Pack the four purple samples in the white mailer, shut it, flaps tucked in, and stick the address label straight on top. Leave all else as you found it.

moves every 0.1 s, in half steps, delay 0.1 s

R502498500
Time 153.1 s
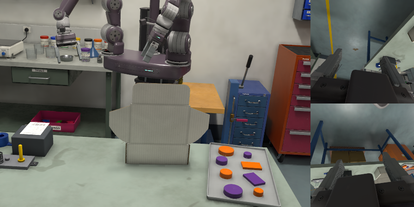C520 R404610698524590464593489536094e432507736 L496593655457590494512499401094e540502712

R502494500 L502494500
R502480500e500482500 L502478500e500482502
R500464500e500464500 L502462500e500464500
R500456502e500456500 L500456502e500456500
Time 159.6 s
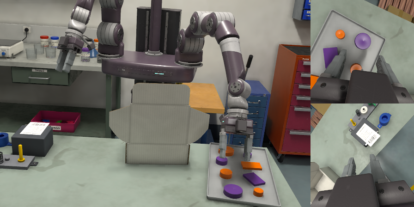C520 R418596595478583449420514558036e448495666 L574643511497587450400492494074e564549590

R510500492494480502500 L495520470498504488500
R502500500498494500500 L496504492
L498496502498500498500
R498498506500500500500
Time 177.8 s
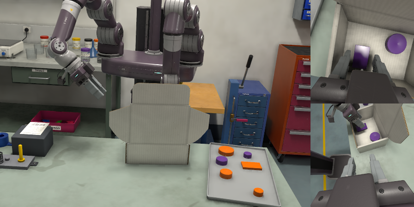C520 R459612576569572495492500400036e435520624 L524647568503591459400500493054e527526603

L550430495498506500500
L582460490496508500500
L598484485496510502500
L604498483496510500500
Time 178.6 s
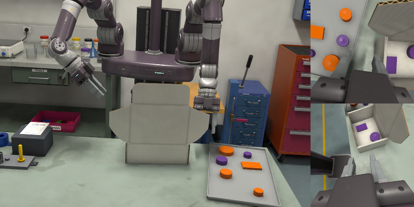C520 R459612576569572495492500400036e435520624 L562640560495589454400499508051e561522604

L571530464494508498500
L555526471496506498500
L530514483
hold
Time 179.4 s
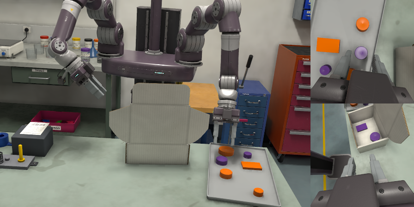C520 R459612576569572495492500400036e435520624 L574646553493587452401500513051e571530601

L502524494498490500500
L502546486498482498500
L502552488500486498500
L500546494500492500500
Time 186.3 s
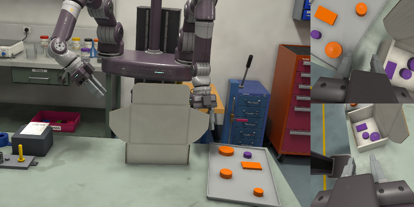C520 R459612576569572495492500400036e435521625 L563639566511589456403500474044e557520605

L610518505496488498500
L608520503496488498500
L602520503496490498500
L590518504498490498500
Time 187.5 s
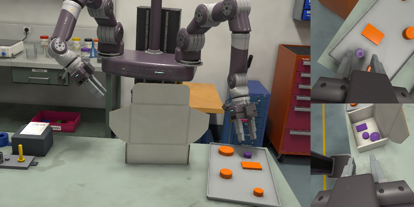C520 R459612576569572495492500400036e435521625 L600646567519587455407500462044e581529607

hold
L498496504
hold
L498498502
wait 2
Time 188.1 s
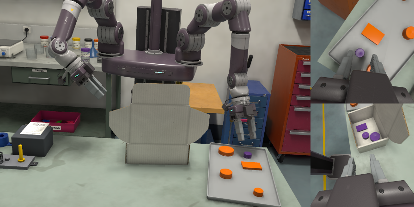C520 R459612576569572495492500400036e435521625 L600646567519587455407500462044e581529607

L506524496
L512550492
L510556492500498502500
L506546494
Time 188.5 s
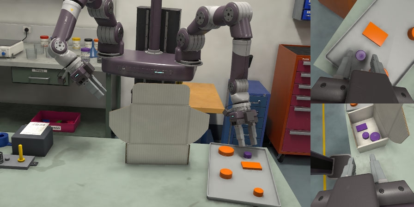C520 R459612576569572495492500400036e435521625 L601655565518588455408500462044e584537604

L502534498
L500522502
L498510502
hold
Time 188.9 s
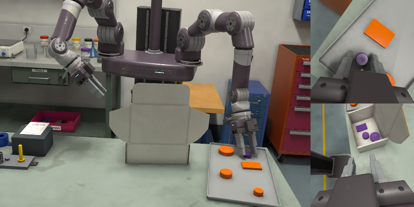C520 R459612576569572495492500400036e435521625 L602661565518588455408499461044e585542602

hold
L500498502500500500482
hold
hold
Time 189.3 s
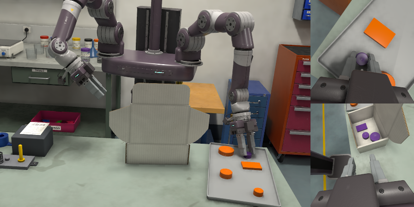C520 R459612576569572495492500400036e435521625 L602661565518588455408499461029e585542602

L498498502500500498495
hold
hold
hold
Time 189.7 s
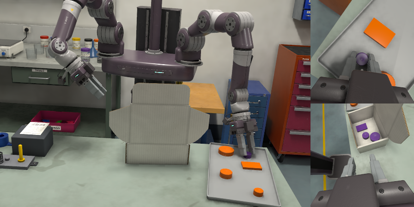C520 R459612576569572495492500400036e435521625 L602661565519588455408500461029e585542602

L496466502
L486434502500502500500
L456432501500506502500
L424444498500510502500
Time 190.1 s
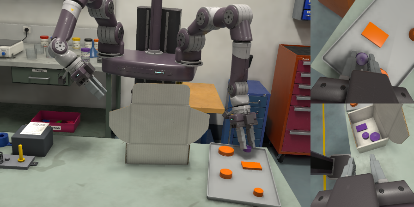C520 R459612576569572495492500400036e435521625 L598651564518588455407500463029e580533604

L406456497500512500500
L402462495500512500500
L400464495502514500500
L400468497502514502500
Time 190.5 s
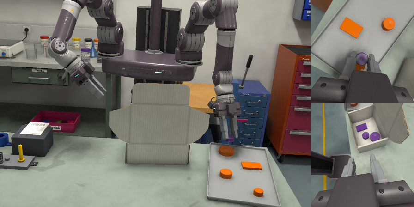C520 R459612576569572495492500400036e435521625 L579643563515588454405500470029e569526604

L400472495500514502500
L398474491500512502500
L398478487500512502500
L398482485500514500500
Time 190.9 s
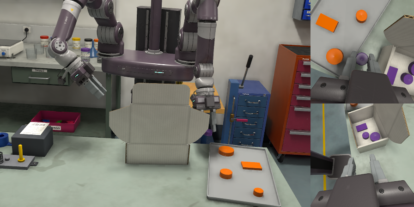C520 R459612576569572495492500400036e435521625 L554637561510588453402500480029e549519605

L398486483500514500500
L397492481500514502500
L399504479500512502500
L409520480500512502500
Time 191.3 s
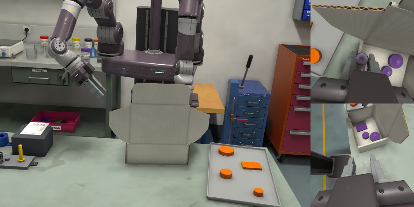C520 R459612576569572495492500400036e435521625 L535635557506588453401500488029e538518606

L440554486
L474582491500504502500
L492590494
L498584498
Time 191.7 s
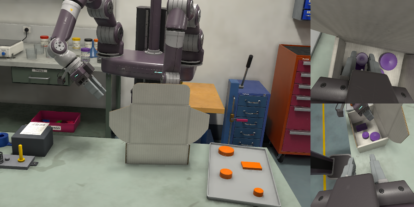C520 R459612576569572495492500400036e435521625 L524652554503588453400500493029e528534598

L500558502
Re500502500 L500532504498500500512e495532480
L500514502
hold
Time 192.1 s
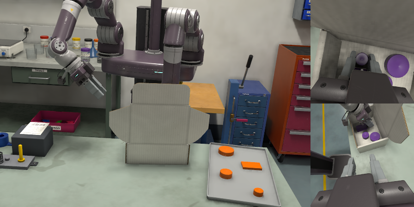C520 R459612576569572495492500400036e435521625 L524661554503588453400500493041e526541594

hold
hold
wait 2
L502468502
L502436502
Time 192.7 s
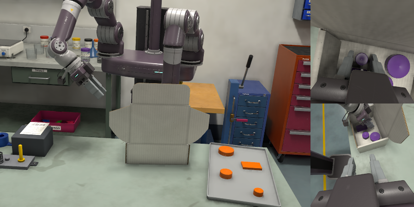C520 R459612576569572495492500400036e435521625 L524660554503588453400500493041e526542594

L500416504
L500408506500502500500
L498410514500510502500
L497418526498518502500
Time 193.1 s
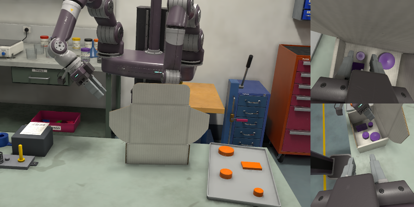C520 R459612577569572495492500400036e435521625 L524639555501588452400499496041e530523603

L495438532496520504500
L495460532496518504500
L499480520498510502500
hold
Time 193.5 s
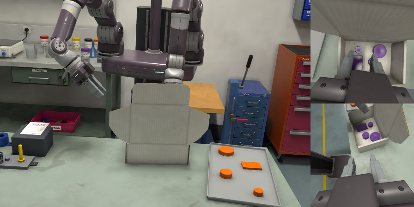C520 R459612577569572495492500400036e435521625 L523630561493586450400497508041e533514611

hold
L500500502
hold
hold
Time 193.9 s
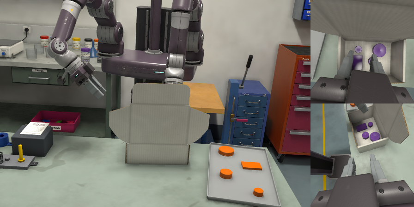C520 R459612576569572495492500400036e435521625 L523630561493587451400497508041e533514611

L502498504
hold
hold
hold
B500500505
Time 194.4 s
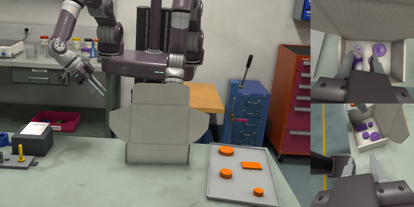C520 R459612576569572495492500400036e435521625 L523630561493587451400497508041e533514611

B498500518
B496500536
B495500550
L504498504 B495500557
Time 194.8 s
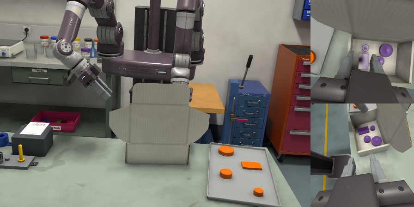C520 R470612574570572502502500400036e441521620 L535630565498587450400497499041e541514615

B495500558
B496500550
B497500536
B498500517
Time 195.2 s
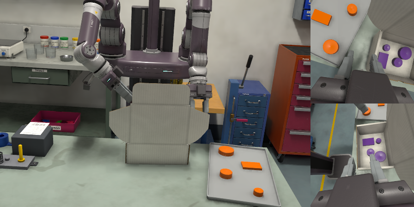C520 R487612572569572511516500401036e451521614 L553630572505587450401497485041e550514622

hold
hold
hold
hold
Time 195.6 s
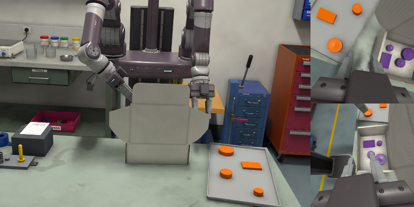C520 R489612572568572512517500402036e453521613 L554630573506587450401497483041e552514624

hold
R468502505506504502500 L504494498498512504500e514502512
R432506504514510502500 L508488496498524506495
R412510496518512502500 L510484494498530508500
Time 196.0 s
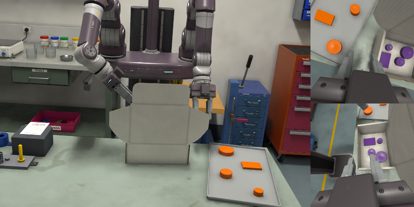C520 R484613572568572513515504401036e452522613 L555630573501586450401495489039e553514625

R405512483516512500500 L510484492496532510500
R419514456508512496500 L510488490496534510500
R436516432502510494500 L508488490496536508500
R464514413492506490500 L510488492496536508500
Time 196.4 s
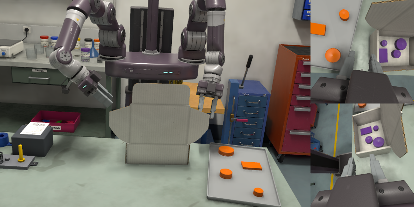C520 R464616563571569513506513401036e438534607 L558626570481585450402489517036e564513626

R489512404486504488500 L510488492496536510500
R506508414484502488500 L508488490494536508500
R512504434484502490500 L508488488492536508500
R509500464488502494500 L506488488492534508500
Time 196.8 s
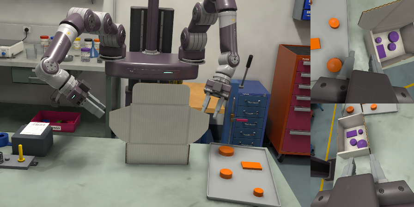C520 R463618546576564507506504400036e436547601 L559624568465582454410485540036e570515625

R504498490 L506488488494534508500
L506488486492534506500
L506490484490536506500
L506492482490534506500
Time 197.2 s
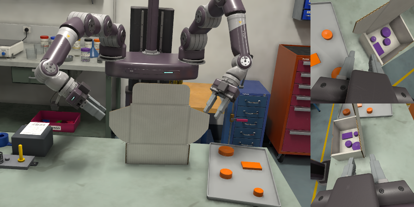C520 R464618543577563504505500400036e436551600 L561622564450577461424483563036e576519623

L505492480490534506500
L503490480490534506500
R500498502 L503492480490534506500
L503492478488532506500
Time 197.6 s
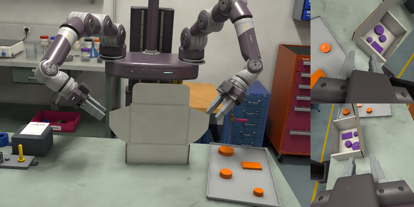C520 R464618543577563504505500400036e436551600 L562620559436572472448486584036e581527617

L501494476486532506500
L501494476486534506500
L501494476488532506500
L501494476488532506500
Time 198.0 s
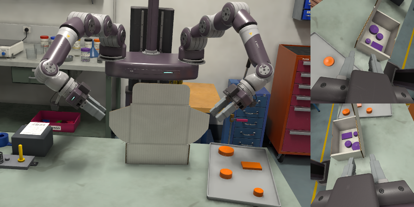C520 R464618543577563504505500400036e436551600 L563619553427567484471492595036e583537612

L501494476486532506500
L501496480488526504500
L502496486492520504500
L500498494494510504500
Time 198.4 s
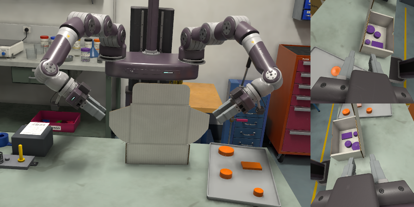C520 R464618543577563504505500400036e436550600 L563618548423563495492499600036e584549608

hold
L500498502500500500500
hold
hold
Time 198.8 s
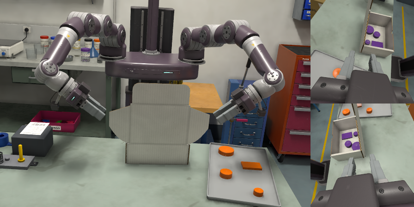C520 R464618543577563504505500400036e436550600 L563618548422563496494500600036e584551607

hold
hold
R516516504 L478512501498500500500
R534534505500502500488 L458528499498502500488
R540538505 L452536497
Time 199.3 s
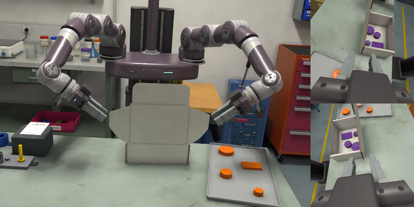C520 R466621543577563504505500400036e437551600 L560621548422563495494500600036e583551607

R540532505500500500500 L456534499
R536526505 L462528501
R528520505 L472520503
R514510504 L484510502
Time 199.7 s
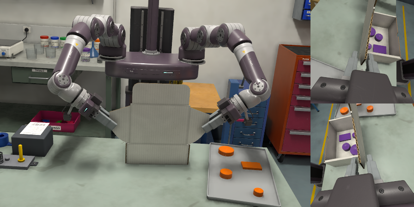C520 R475629544578563504505500400024e442554598 L550628547422563496495500600024e578554604

hold
hold
R500498504500500500483 L500498504500500498486
hold
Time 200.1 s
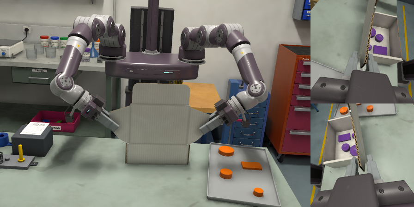C520 R476629544578563504504500400024e442554598 L550629547422563496495500600024e578554604

L500498502500500500500
L500498502
hold
R500498502500500500497
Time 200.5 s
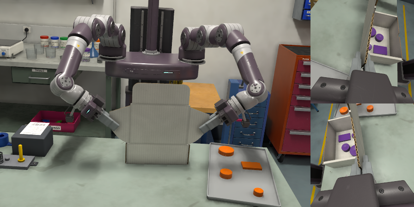C520 R476629544578563504504500400007e442554598 L550629547422563496495500600010e578554604

hold
hold
R500498506500510500500 L498498506500490500500
R500498510500520500500 L498498510500480500500
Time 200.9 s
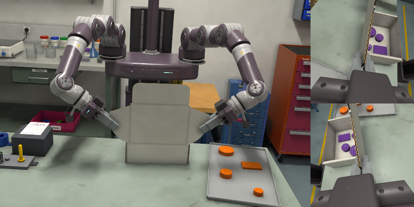C520 R476629544578563501501500400006e442553598 L549629547423563494492500600010e578552604

R500498516500528500500 L498496514498472500500
R500498518500534500500 L498496516500466500500
R502498518500536500500 L496496518500464500500
R502498516500538500500 L494498516500464498500
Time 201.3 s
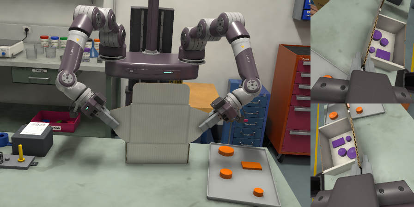C520 R476629547576563482478500403006e442542603 L549629550426562475468500595010e578541608

R504498516500538500500 L494498516500464498500
R504498516502536500500 L492498516500464500497
R506498516502536500500 L490498514500462500508
R508498514500536502500 L490498512500462500500
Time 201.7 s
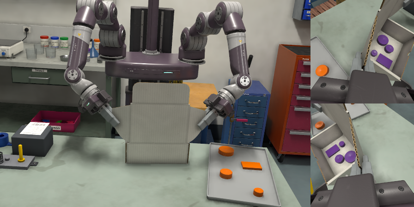C520 R477629550569563464454500411006e444536607 L548629552435563457446501584008e576534611

R508498514500536502500 L490498514500464500500
R510498514500536500500 L490498512500464500500
R512498514500536500500 L488498510500464500500
R510498512500536500500 L486498510500464500500
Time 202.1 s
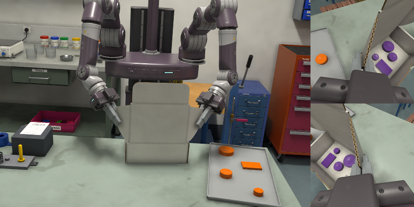C520 R479629552556563446431500428006e449530612 L546629555449563441424500565009e571529614

R512498510500536500500 L486498508500464500500
R514498510500536500500 L486498506500462500500
R514498508500536502500 L486498506500462500500
R514496508500536502500 L486498506498464498500
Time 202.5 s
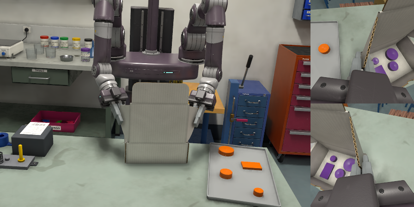C520 R481629555536563431411500454006e460527617 L543629557470563429408500538009e559525616

R516496506500536500500 L486498504498464498500
R516498506498536500500e528500509 L486498502498462500500e440498494
R516498506496534500500 L484498502496462500500
R518500506492534500500 L484500502490464500500
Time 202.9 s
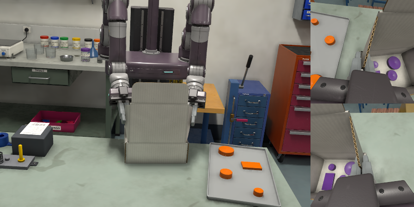C520 R484629556519563424403500476006e468527620 L541629558489563423401500514010e550525616

R516502508486534498500 L484502504486466500500
R514504508482530496500 L486504504482468500500
R510506510476520497500 L488508508476474501500
R506510512470510497500 L490510510468482501500
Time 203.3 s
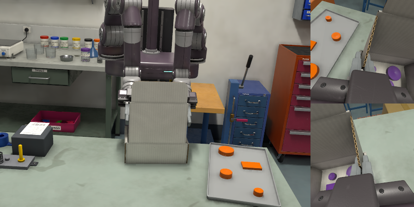C520 R487631558500552415400501501006e482533621 L538631560510553416401499488010e533532614

R502514514464504499500e536572481 L492514512464490499500
R500516514462500499500e530582481 L496516514462496499500e463592475
R500516512464498499500 L500516512464506497500
R500516512468496501500 L502516510466512493500
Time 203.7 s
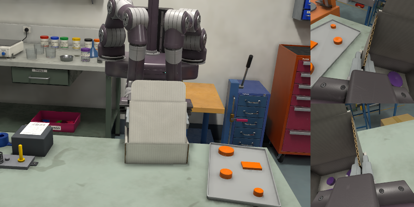C520 R487635561499528404400503502006e488550618 L537634563513529405401497485009e526550610

R498514510472492503500 L504514510472514493500
R496512508478490505500 L504512510478514493521
R496506506488494504500 L502506506486508496500
hold
